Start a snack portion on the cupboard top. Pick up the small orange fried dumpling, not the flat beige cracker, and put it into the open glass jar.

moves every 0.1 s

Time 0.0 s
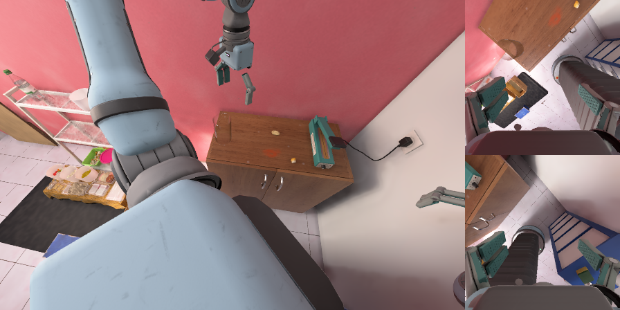C557 R639607266500600500559500420120e594569232 L502578358500600500559500420120e451505330

L500500500500500500460
L502503500501500497460
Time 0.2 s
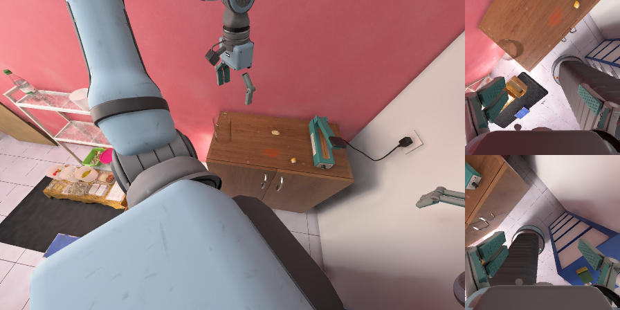C557 R639607266500600500559500420120e594568232 L502578358500600500559500420118e451505330

L506508500502499493460
L510513501502497488460
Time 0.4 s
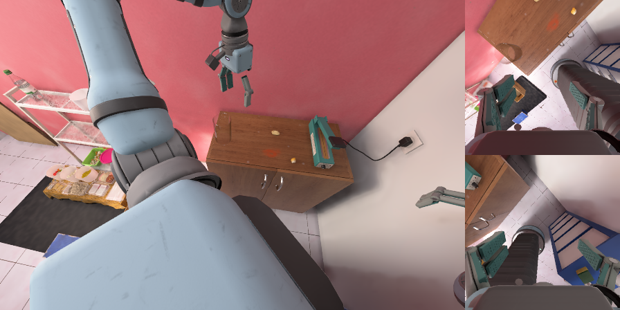C557 R639607266500600500559500420120e593568233 L503580358507600502560498420087e448508331

L514517503503496485460
L518521504504496483477
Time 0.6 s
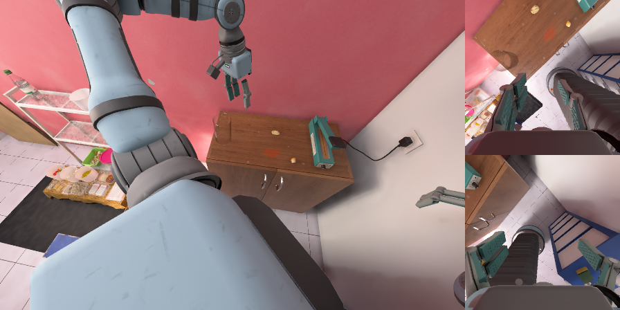C557 R639607266500600500559500420120e594568233 L507585359518598505562492422054e443515333

L520522504504495483500
L524522504503494483500
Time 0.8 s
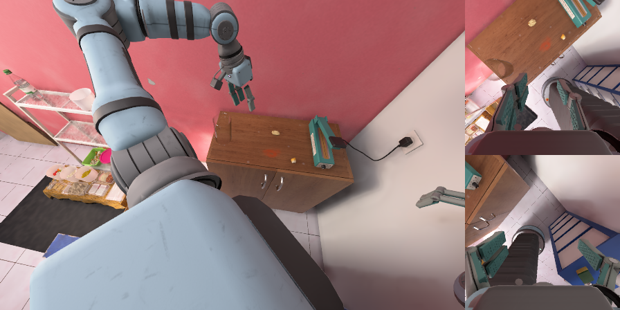C557 R640607266500600500559500420120e594568232 L512589359530595508564486424055e438527336

L528524504503493482500e492577512
L532525504502493483500e504597507
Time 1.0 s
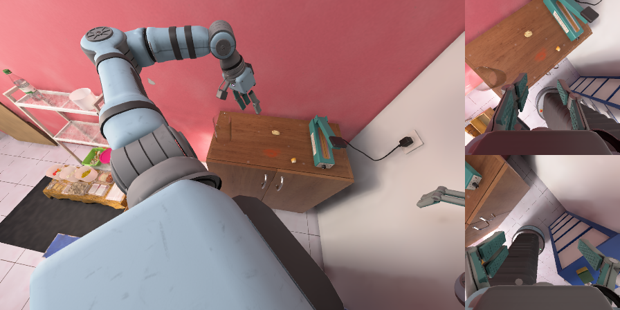C557 R639606266500600500559500420120e594568233 L518594360542590511565479427055e435541338

L535524503501493485500
L539522503500491488500
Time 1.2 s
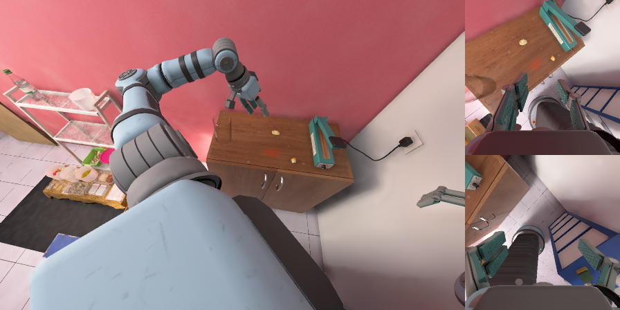C557 R640607266500600500559500420120e594568232 L525600361551585514566472430055e439563339

L541524502498491491500
L546522503495490494500
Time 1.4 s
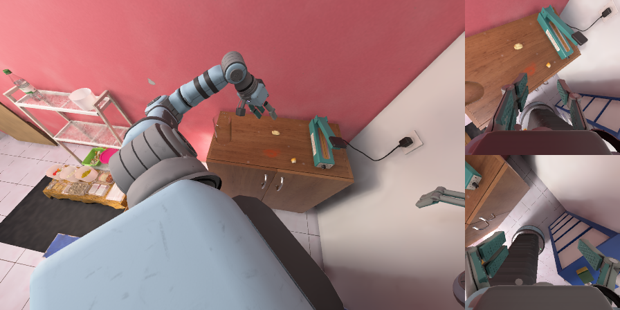C557 R640607266500600500559500420120e594569232 L534605362555582515569466436055e449581337

L548520503493489498500
L549517502491487501500
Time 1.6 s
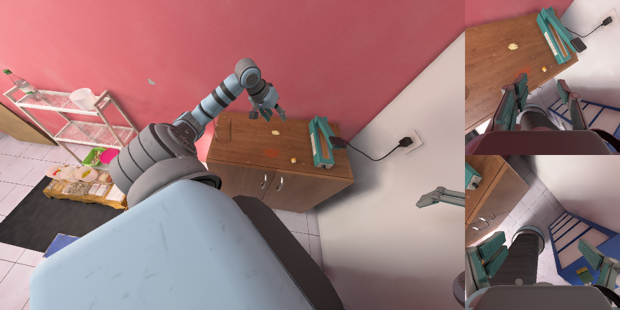C557 R639607266500600500559500420120e594569232 L545609363555583514573461444055e465594334

L550513501490486504500
L547507501490486507500
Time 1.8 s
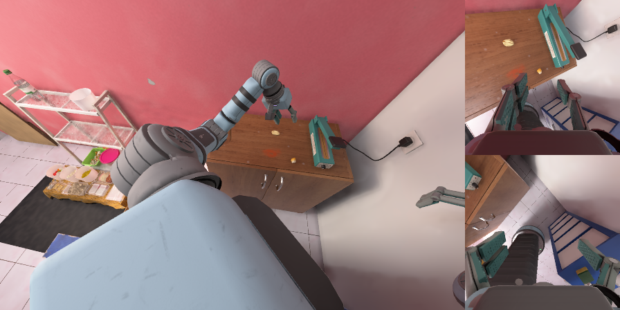C557 R639607266500600500559500420120e593569232 L555612364550586512580459455055e483598330

L543501500491487508500
L540497500491486509500
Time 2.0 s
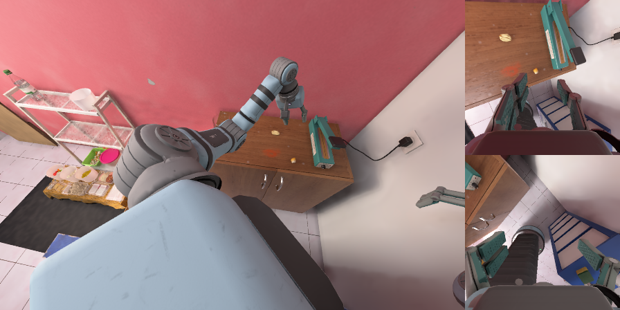C557 R639607266500600500559500420120e593569232 L564612364544589509586462466055e498596327

L538493499492486511500
L534489497494487512500
